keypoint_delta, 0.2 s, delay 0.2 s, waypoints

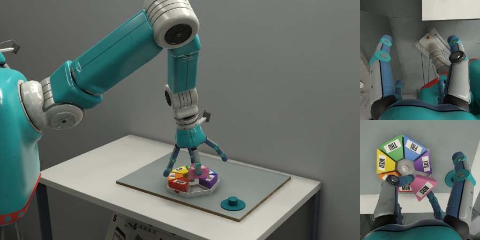R 28 535 1244, 16 98 13, 18 10 -98, 38, tips 0 -24 123, 80 0 119, 0 27 123, -83 0 119. L -530 340 1357, 0 100 0, 100 0 10, 126, tips 0 73 123, 73 0 123, 0 -73 123, -73 0 123. Base. Camera 621, -1 31 95, 100 3 0

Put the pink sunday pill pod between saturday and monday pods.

R500507499503501487498498515t500507497i500500500m500491497r496500497 L500500500501500499501500502 B500500500
